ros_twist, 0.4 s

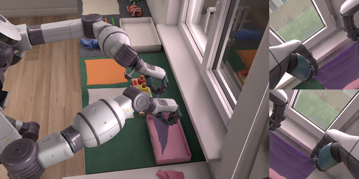R 910 -311 271, 20 5 -98, 96 21 21, 0, tips 22 51 152, 29 70 154, 6 69 153. L 888 -123 272, 21 0 -98, -98 0 -21, 0, tips 23 -50 152, 30 -70 154, 6 -67 154. Base. Camera 675 -1175 1287, 7 72 -69, 100 -6 4

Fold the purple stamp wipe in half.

right_twist: {linear: {x: -0.014, y: -0.003, z: -0.002}, angular: {x: 0.00, y: 0.00, z: 0.00}}
right_gripper: {position: 0.000}
right_thumb: {thumb_x: 0.000, thumb_y: 0.000, thumb_z: 0.000}
right_index: {index_x: 0.000, index_y: 0.000, index_z: 0.000}
right_middle: {middle_x: 0.000, middle_y: 0.000, middle_z: 0.000}
left_twist: {linear: {x: -0.013, y: -0.004, z: -0.004}, angular: {x: 0.00, y: 0.00, z: 0.00}}
left_gripper: {position: 0.000}
left_thumb: {thumb_x: 0.000, thumb_y: 0.000, thumb_z: 0.000}
left_index: {index_x: 0.000, index_y: 0.000, index_z: 0.000}
left_middle: {middle_x: 0.000, middle_y: 0.000, middle_z: 0.000}
cmd_vel: {linear: {x: 0.000, y: 0.000}, angular: {z: 0.000}}
